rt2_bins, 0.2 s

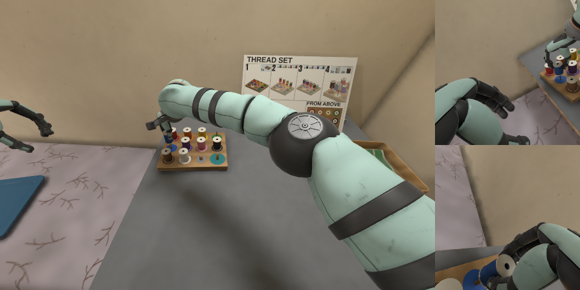R 662 172 91, 2 7 -100, 82 57 5, 23, tips 13 20 105, 17 56 106, 3 56 105. L 477 367 231, 0 -33 -94, -100 -3 1, 36, tips 13 -15 104, 18 -64 105, 3 -64 105. Base. Head 0 28. Camera 225 3 454, 73 0 -69, 0 -100 0

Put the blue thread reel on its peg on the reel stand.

0 128 128 124 128 128 128 229 128 128 128 128 128 128 128 128 128 128 128 128 128 128 128 139 128 128 128 128 128 128 128 128 128 128 128 128 128 128
